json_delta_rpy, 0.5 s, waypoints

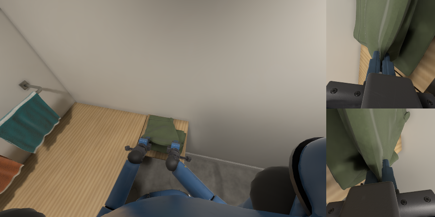R 438 -142 731, 72 -26 -64, 60 -23 76, 10. L 486 40 744, 72 -27 -65, -61 22 -76, 7. Base. Head -8 52. Camera 105 -11 1555, 61 -9 -79, -14 -99 0

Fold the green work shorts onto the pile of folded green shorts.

{"right": {"position": {"x": -20.5, "y": 7.6, "z": -21.7}, "rotation": {"roll": -1.2, "pitch": -3.0, "yaw": 0.0}, "grip": 0.07}, "left": {"position": {"x": -21.6, "y": 8.6, "z": -23.4}, "rotation": {"roll": -0.8, "pitch": -3.2, "yaw": 0.0}, "grip": 0.05}}
